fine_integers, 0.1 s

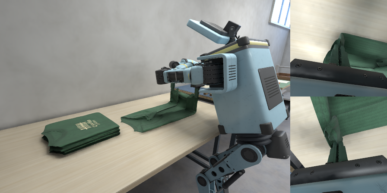R 557 -48 140, 1 -1 -100, 0 100 -1, 3. L 316 -49 139, -1 0 -100, 1 100 0, 4. Base. Camera -356 1008 484, 74 -61 -29, -63 -78 2
55688,-4842,14023,44,31364,-143,329,31630,-4930,13935,-148,-31316,-14,405,0,0,0

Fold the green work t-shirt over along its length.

55685,-4732,14028,35,31359,-164,248,31622,-4829,13938,-132,-31309,20,289,0,1419,1
